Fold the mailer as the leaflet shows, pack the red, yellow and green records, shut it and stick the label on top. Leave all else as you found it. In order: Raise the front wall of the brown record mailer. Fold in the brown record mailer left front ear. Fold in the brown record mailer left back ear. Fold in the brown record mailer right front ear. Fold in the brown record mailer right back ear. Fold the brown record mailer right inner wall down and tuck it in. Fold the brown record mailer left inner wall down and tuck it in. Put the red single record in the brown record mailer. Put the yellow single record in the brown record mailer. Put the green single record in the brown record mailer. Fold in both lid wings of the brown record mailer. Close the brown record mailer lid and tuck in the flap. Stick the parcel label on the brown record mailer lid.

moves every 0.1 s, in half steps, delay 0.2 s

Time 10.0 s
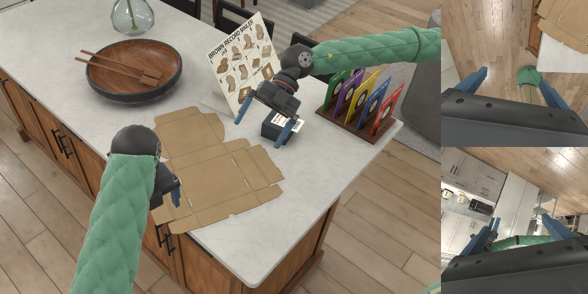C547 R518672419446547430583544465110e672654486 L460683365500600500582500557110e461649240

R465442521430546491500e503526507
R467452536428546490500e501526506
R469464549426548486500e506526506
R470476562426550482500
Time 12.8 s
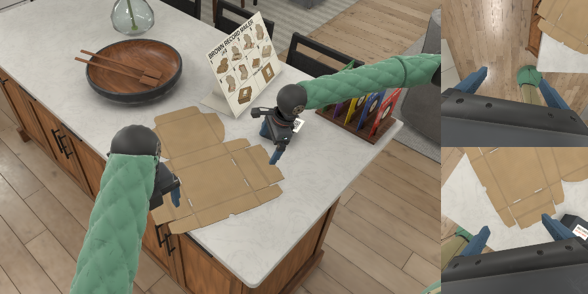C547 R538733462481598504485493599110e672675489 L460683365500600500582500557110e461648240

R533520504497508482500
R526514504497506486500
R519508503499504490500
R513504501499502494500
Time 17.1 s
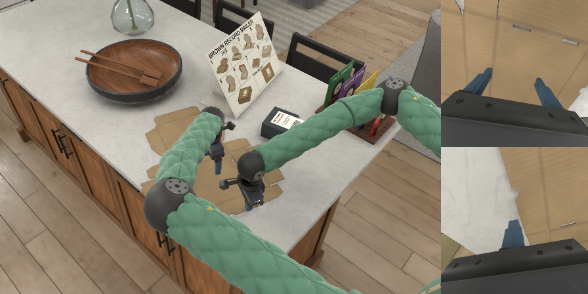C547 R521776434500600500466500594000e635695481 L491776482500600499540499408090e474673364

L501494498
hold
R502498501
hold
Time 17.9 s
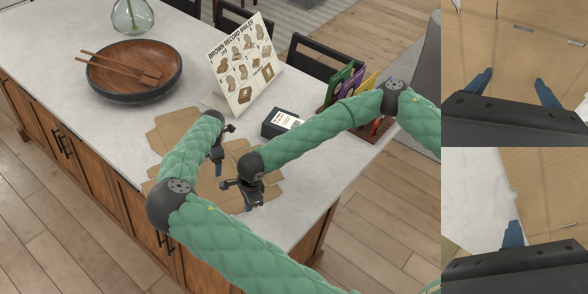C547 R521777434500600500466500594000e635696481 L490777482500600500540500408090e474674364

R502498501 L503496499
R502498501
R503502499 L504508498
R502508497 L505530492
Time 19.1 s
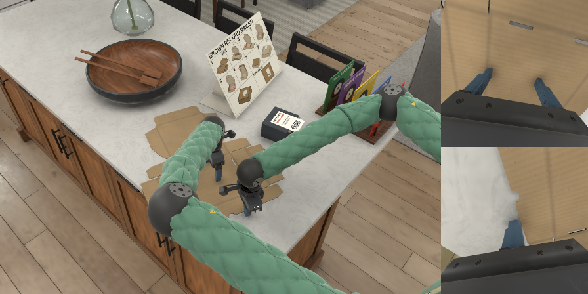C547 R521783433500600500467500594000e634700480 L491783481500600500540500408090e474677365

hold
R501500498 L502520497
R499504497 L502514497
hold
R498502499
R496502507e495504497
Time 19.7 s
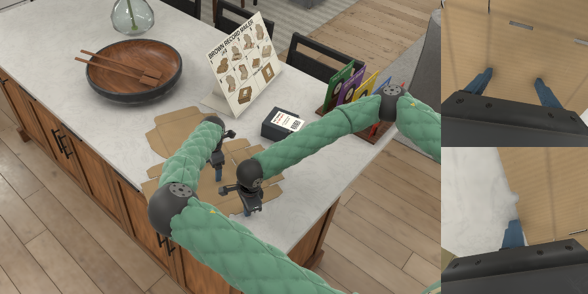C547 R521783433500600500467500594000e634700480 L491783481500600500540500408090e474677365

R493500515501500503500e498500499
R493498515496500514500
R496496510491500525500
R499496509490502531500 L505514496
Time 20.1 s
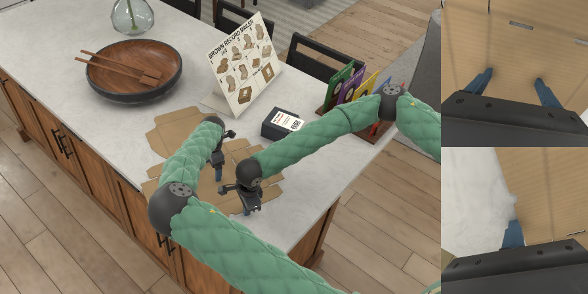C547 R520783434499600499467500594000e636700481 L491782481500600500540500408090e474677365

R502494508491498532500
R502496508495486523500
R503496507500474507500
R501496506505480496500
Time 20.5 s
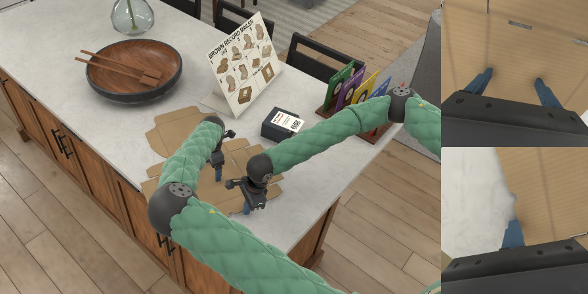C547 R519783434479597491465501594000e647706484 L491783481500600500540500408090e474677364

R500492504506492490500
R500488504510498485500e460474491
R498484506513500480500
R498482506515500476500
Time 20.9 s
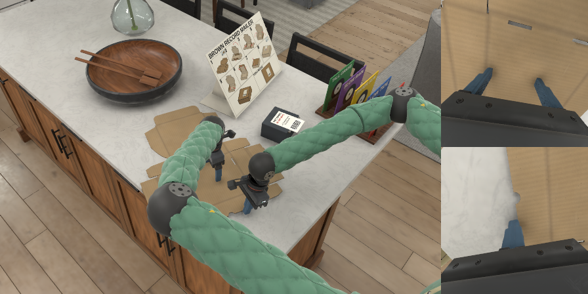C547 R520782435484598490454501589000e644703483 L491783481500600500540500408090e474677365

R498482506514500478500
R495470511509504486500
R491462518505508496500
R488458526503510502500
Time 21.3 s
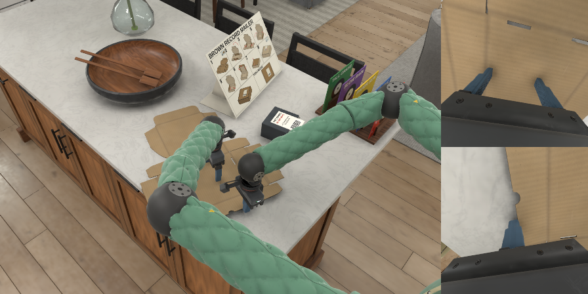C547 R520780436500600499455501589000e635696481 L491783481500600500540500408089e474677365

R488462530505508503500
R488472530516504508500
R486480529529502514500e489472498
R488488526536500518500e486466496
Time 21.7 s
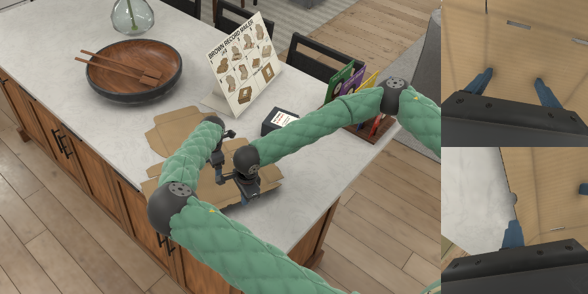C547 R518772440500600501460499592000e634692481 L491783481500600500539500408089e474677365

R488492526536500518500
R490494527535500515500
R490498527535502515500
R490500531537502516500
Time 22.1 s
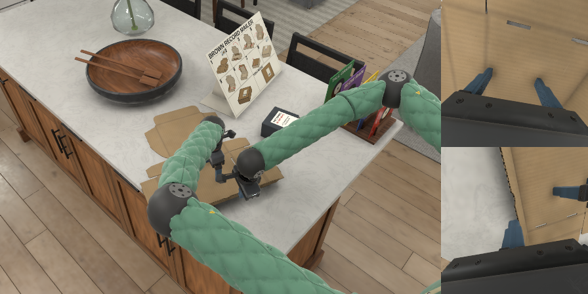C547 R515770445489596525462473588000e632685480 L491783481500600500539500408089e474677365

R488504533537500516500
R487512535530500512500
R486518536522500510500
R487526535508500503500e489516495
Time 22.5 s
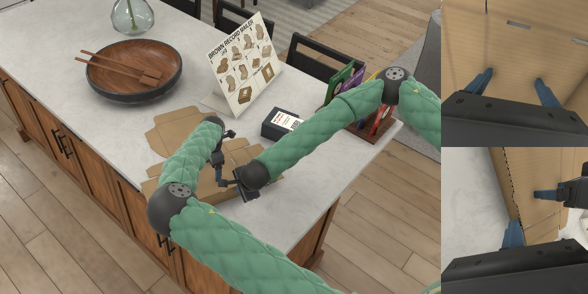C547 R513771451480586548466448579000e630683479 L491783481500600500539500408089e474677365

R490530531494500498500
R493532526483500494500
R497532519478500490500
R500526512484500492500
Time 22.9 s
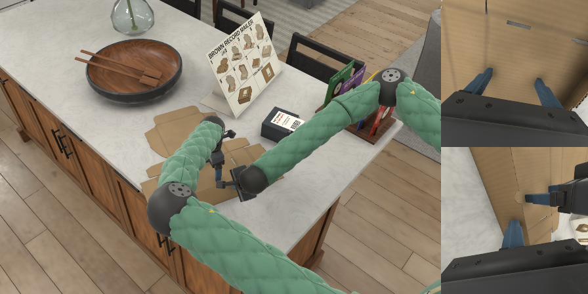C547 R509775457478584550467446577000e629685479 L491783481500600500539500408089e474677365

hold
hold
hold
hold
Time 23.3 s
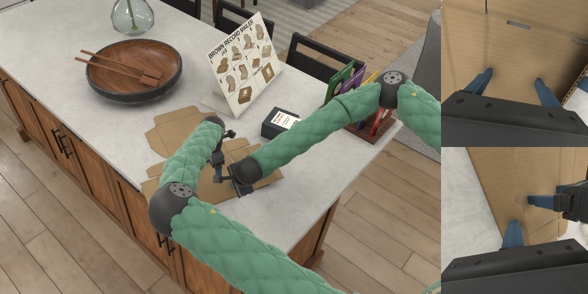C547 R509777458481589542465454581000e630687479 L491783481500600500539500408089e474677365

R504514505
R507500497497502498500
R510482488
R515470476493500496500
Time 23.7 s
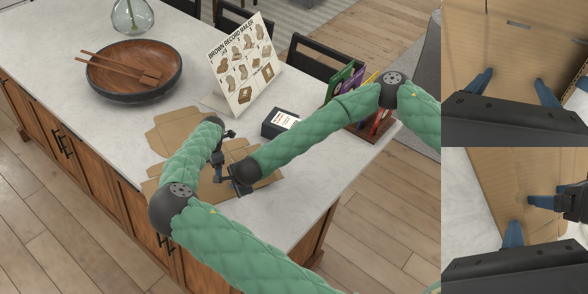C547 R509777459481589542465454581000e630687479 L491783481500600500539500408089e474677365

R518464469490500496500
R521466463485500493500e503492502
R521468459479500492500e503496502
R517468461474500488500e505502503
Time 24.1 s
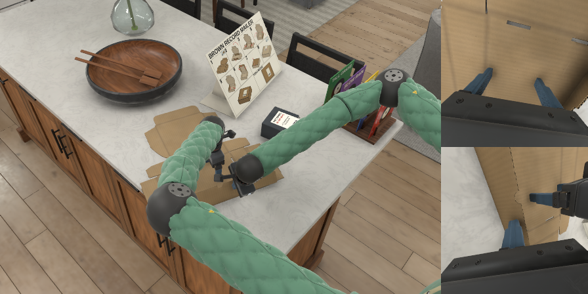C547 R511772454484591538464459584000e632684480 L491783481500600500539500408089e474677364

R516470467474500488534e505510503
R510472488479500492500e505508503
R505478503487500494500
R502486508
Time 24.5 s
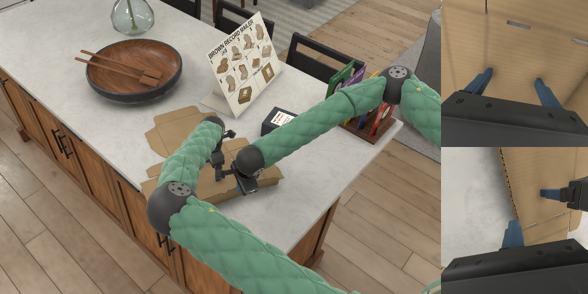C547 R514766447491597522462476589000e634683481 L491783481500600500539500408089e474677365

hold
hold
R502498497499500502500
hold
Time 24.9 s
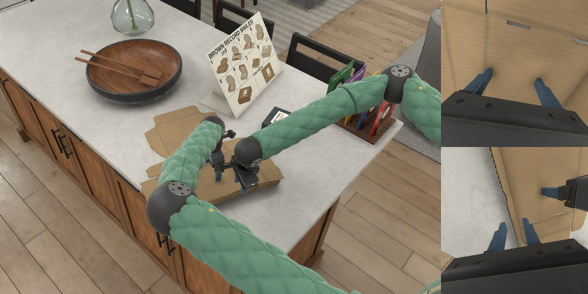C547 R514764448493598518461481590034e634682481 L491783481500600500539500408089e474676365

R503498499
hold
hold
R502522501510500504500 L490474486
R501546503517500506500 L476436475
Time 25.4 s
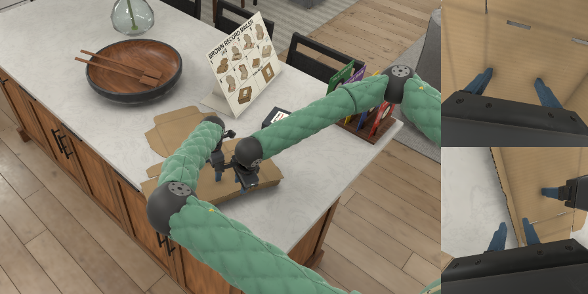C547 R514764448492598517461481590034e635683481 L491783481500600500539500408089e474676365

R500556504516500505500 L454412461e477470462
R498542506e487528494 L446420447e475470453
R500532507 L445434427e469472440
R501518506500500500466 L459450412500500500460
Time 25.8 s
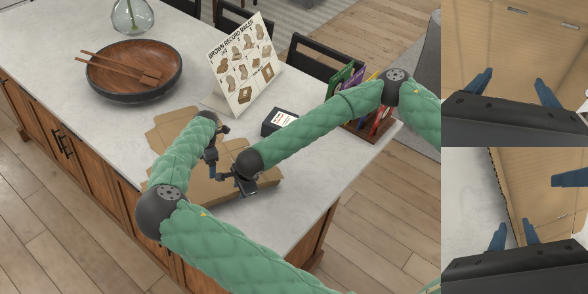C547 R514774449489596526462472588034e633686481 L482769474500600500539500408090e468669354

L479472399500500500460
L495488392498500499460e467496422
L502496390497500501460e472494425
R505498496 L507500388497500501460e474496422
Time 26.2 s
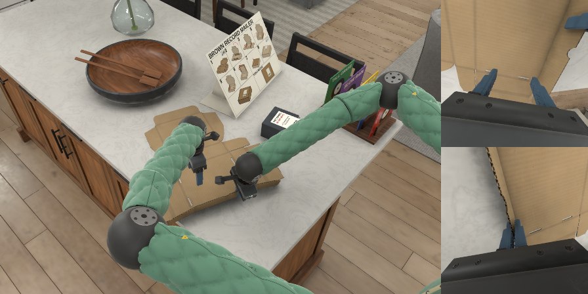C547 R514777450489596526462472588003e633688480 L476763454500600501539501408050e459663334

R517496477 L509498389500500500460e475504420
R530494457 L509500389500500500463e477508417
R537494445 L507498388e481506414
R537498445499500502500 L507504388e485512419
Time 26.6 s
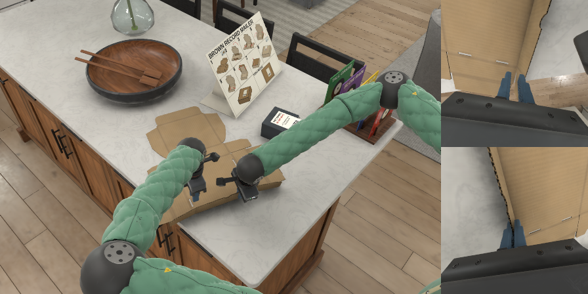C547 R516776446489596527462471588002e633687481 L476763430499600501539501408000e453660313

R530500457 L506520397e487522428
R521502471 L505542411e489532443
R511502486 L502576444e492542486
L496590488499500497500
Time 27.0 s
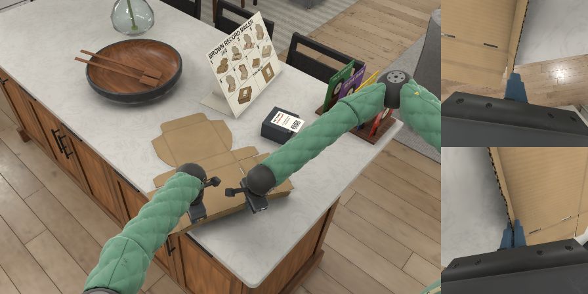C547 R522776437489596527462471588002e634687481 L477767409499600501539501408000e450663295

L483558534503500492500e495566537
L470508566506500487500e497554534
L476480582507500481500e502536549
L494472591508500479500e506526565
